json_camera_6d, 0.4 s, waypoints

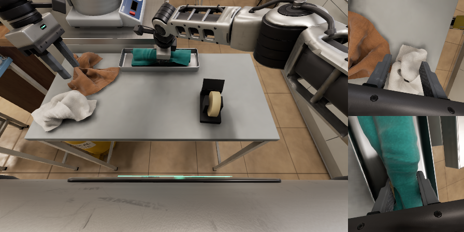R -51 -246 604, -14 7 99, 0 -100 7, 35. L -301 -137 419, 21 61 77, 0 79 -62, 48. Base. Head 0 62. Camera 1252, 0 -47 -88
{"right": {"position": [-0.051, -0.246, 0.604], "rotation": [-0.990, -0.010, -0.140, 0.000, -0.998, 0.070], "gripper": 0.035}, "left": {"position": [-0.301, -0.137, 0.419], "rotation": [0.978, -0.130, -0.165, 0.001, 0.785, -0.619], "gripper": 0.048}, "base": [0.000, 0.000, 0.000], "head": [0.002, 1.083]}

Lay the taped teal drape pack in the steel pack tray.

{"right": {"position": [-0.051, -0.245, 0.606], "rotation": [-0.991, -0.018, -0.136, 0.008, -0.998, 0.070], "gripper": 0.033}, "left": {"position": [-0.301, -0.137, 0.419], "rotation": [0.978, -0.131, -0.165, 0.001, 0.785, -0.619], "gripper": 0.048}, "base": [0.000, 0.000, 0.000], "head": [0.005, 1.081]}
